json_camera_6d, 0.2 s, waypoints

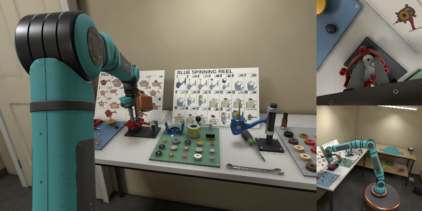R -118 65 968, 8 94 33, 79 -26 56, 20. Base. Camera 430, -7 -94 -33
{"arm": {"position": [-0.118, 0.065, 0.968], "rotation": [-0.615, -0.217, 0.759, 0.785, -0.262, 0.561], "gripper": 0.020}, "base": [0.000, 0.000, 0.000]}

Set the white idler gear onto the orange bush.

{"arm": {"position": [-0.118, 0.062, 0.967], "rotation": [-0.615, -0.216, 0.759, 0.785, -0.261, 0.561], "gripper": 0.018}, "base": [0.000, 0.000, 0.000]}
